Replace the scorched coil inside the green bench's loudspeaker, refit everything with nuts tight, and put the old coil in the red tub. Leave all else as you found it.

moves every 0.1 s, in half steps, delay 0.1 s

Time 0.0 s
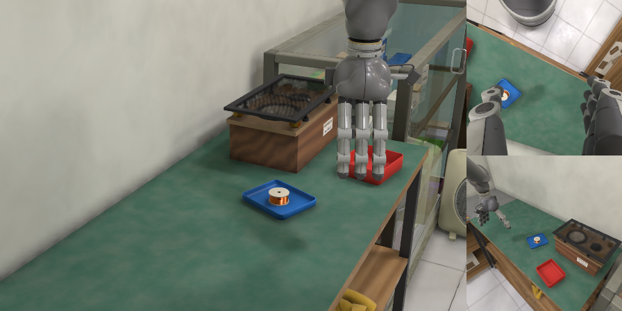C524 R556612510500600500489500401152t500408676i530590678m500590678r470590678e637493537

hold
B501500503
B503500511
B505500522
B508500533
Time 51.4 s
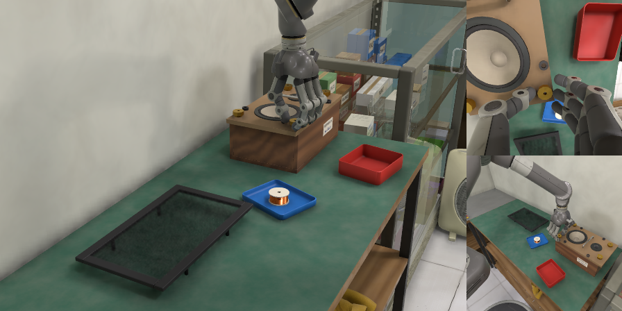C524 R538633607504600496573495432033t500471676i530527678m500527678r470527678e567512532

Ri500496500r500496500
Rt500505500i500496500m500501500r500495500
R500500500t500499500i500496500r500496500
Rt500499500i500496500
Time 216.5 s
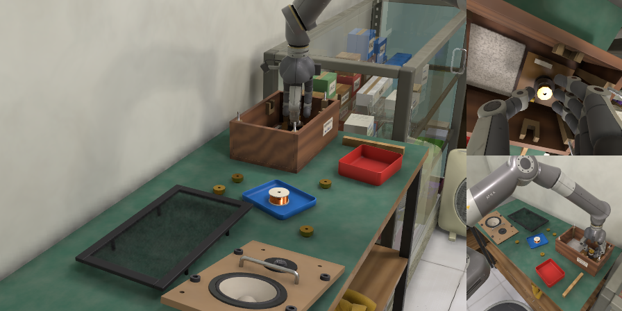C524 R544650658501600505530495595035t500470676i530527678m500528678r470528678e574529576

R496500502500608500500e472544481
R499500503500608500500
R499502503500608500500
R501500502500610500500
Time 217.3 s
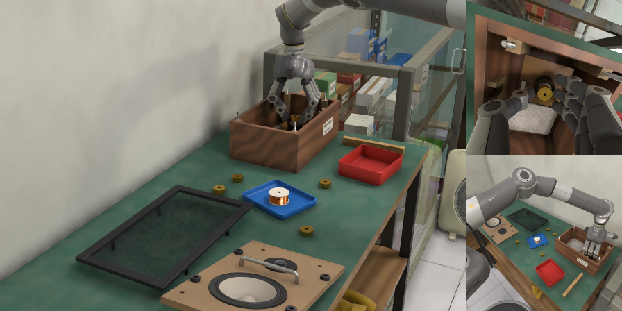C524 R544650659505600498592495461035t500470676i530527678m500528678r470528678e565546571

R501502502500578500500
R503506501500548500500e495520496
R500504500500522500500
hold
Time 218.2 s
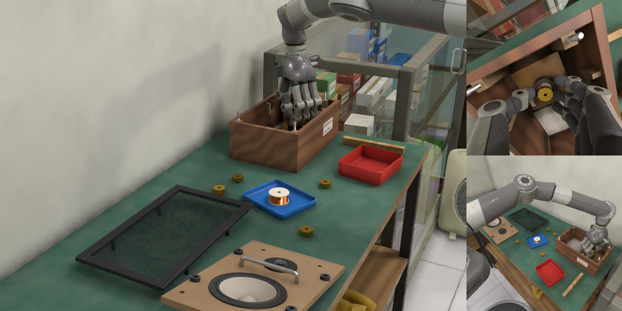C524 R544651659503600495552495415033t500471676i530526678m500527678r470527678e564552570

Rt500505500i500495500m500501500r500495500
Rt500500499i500495500
Rt500504499i500499500m500495499r500498500
Rt500507497i500499499m500492498r500498499
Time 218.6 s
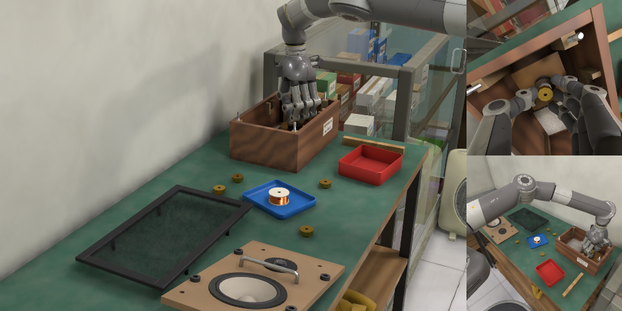C524 R544651659503600495552495415026t500477676i530520678m500526679r470519678e564552570

Rt500511496i500498498m500490497r500497498
R500500500500476500500
R500500500500432500500t500510497i500498499r500497499
R501498497500402500500
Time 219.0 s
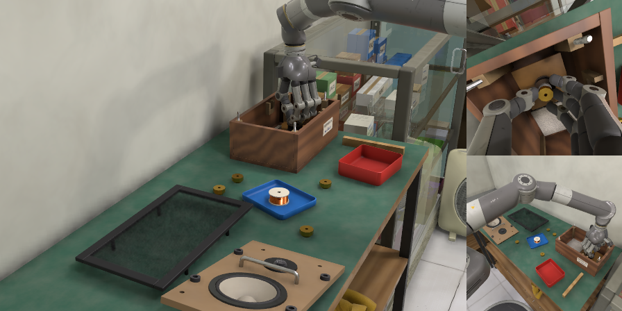C524 R544651659503600496564495423023t500478675i530518676m500525678r470516676e564551571

R501498497500394500500
R501500497500394500500
R503498496500394500500
R504498498500394500500e508468498
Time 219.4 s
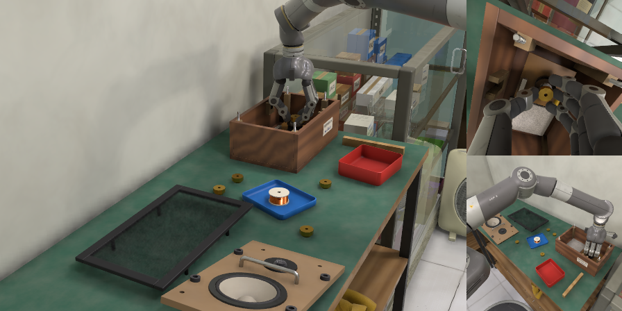C524 R544651658505600500600495492023t500479675i530517676m500525678r470514676e566545571

R504500498500394500500
R504500498500394500500
R504498500500394500500
R503498501500394500500
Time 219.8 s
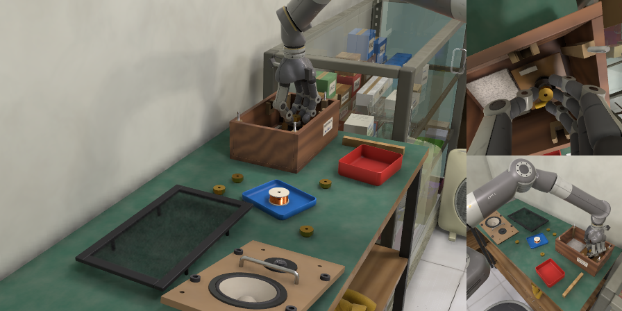C524 R544651658504600503574495567023t500479675i530517676m500525678r470514676e568537572

R503500501500394500500
R504500503500394500500
R504500503500394500500
R504498503498394501500
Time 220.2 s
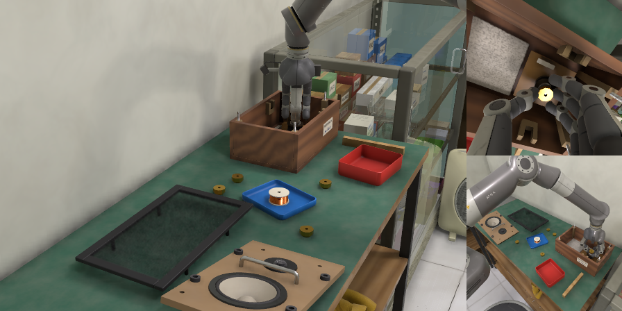C524 R545651658500600505502495600023t500479675i530517676m500525678r470514676e574529577

R502498504498394501500
R502500504500394500500
R502500504500394500500
R500500504500394500500
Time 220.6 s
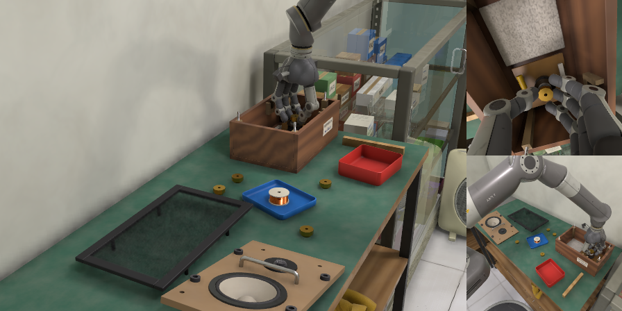C524 R545651658497600504429495570023t500479675i530517676m500525678r470514676e583523584

R500500504498394501500e533498532
R499500503498394501500
R497500504500394500500
R497498504500394500500
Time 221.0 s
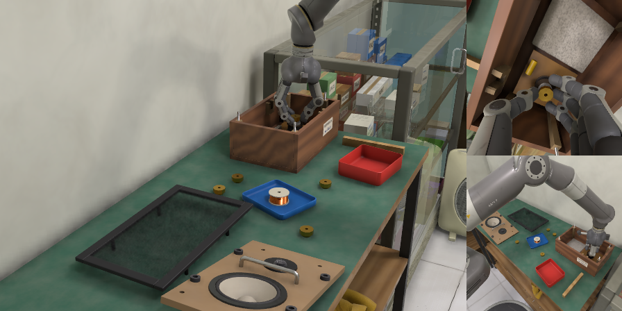C524 R545651658495600500400495497023t500479675i530517676m500525678r470514676e590522591

R496500502500396500500
R496500502498396501500
R497500499498394501500
R497500499500418500500
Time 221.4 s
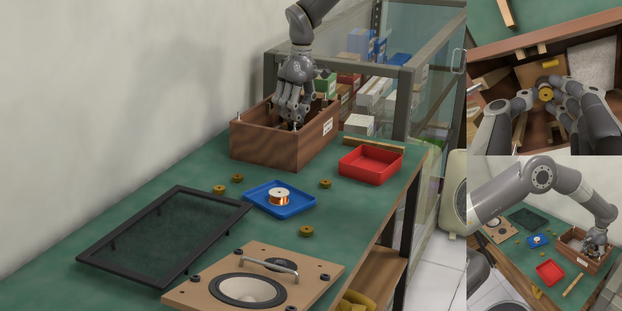C524 R545651659496600496433495426023t500479675i530517676m500525678r470514676e597524598

R497500499500460500500
R499500498
hold
hold
